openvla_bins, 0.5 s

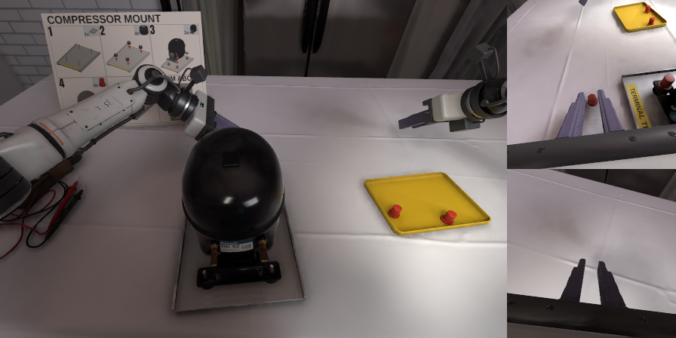R 400 -117 617, -9 3 100, 99 -8 9, 25. L -11 -65 615, 77 40 50, 11 68 -72, 25. Base. Head 3 44. Camera 1168, 0 -72 -69

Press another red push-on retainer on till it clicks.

128 128 128 128 128 128 49 128 133 132 128 128 128 1 128 128 128 128 128
